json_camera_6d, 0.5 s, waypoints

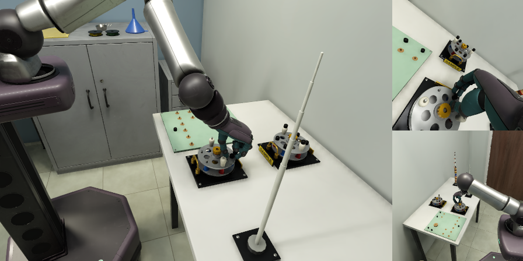R 100 65 664, -4 82 58, 98 -8 18, 16, tips 15 31 125, 24 62 125, 6 63 126, -10 41 60, -22 40 55. Base. Camera 486, 4 -82 -57
{"arm": {"position": [0.100, 0.065, 0.664], "rotation": [-0.199, -0.571, 0.796, 0.979, -0.084, 0.184], "gripper": 0.016, "thumb": [0.015, 0.031, 0.125], "index": [0.024, 0.062, 0.125], "middle": [0.006, 0.063, 0.126], "ring": [-0.010, 0.041, 0.060], "little": [-0.022, 0.040, 0.055]}, "base": [0.000, 0.000, 0.000]}

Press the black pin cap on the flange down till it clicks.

{"arm": {"position": [0.101, 0.052, 0.655], "rotation": [-0.199, -0.571, 0.797, 0.979, -0.084, 0.184], "gripper": 0.005, "thumb": [0.015, 0.037, 0.124], "index": [0.024, 0.057, 0.125], "middle": [0.006, 0.056, 0.125], "ring": [-0.010, 0.040, 0.066], "little": [-0.021, 0.039, 0.060]}, "base": [0.000, 0.000, 0.000]}
